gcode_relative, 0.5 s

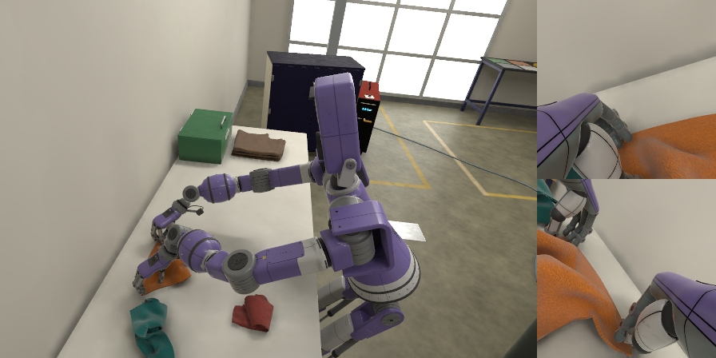R 712 -105 15, 19 18 -96, 69 67 27, 0, tips 11 51 121, 21 44 124, 1 51 126, -13 47 122. L 681 105 18, 3 2 -100, -85 -53 -4, 44, tips 15 -17 124, 21 -76 126, 4 -76 126, -12 -77 122. Base. Camera 318 872 991, -1 -84 -54, -99 -5 9

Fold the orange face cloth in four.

T1 G91 G1 X-6.5 Y-12.2 Z-0.1 A-0.3 B0.4 C3.1 S0.0
T2 G91 G1 X-0.1 Y-0.1 Z0.1 A-0.7 B0.9 C-0.2 S45.8
T2 M100 (thumb) -0.6 1.1 -0.8
T2 M100 (index) -1.0 0.0 0.0
T2 M100 (middle) 0.1 -0.8 -1.1
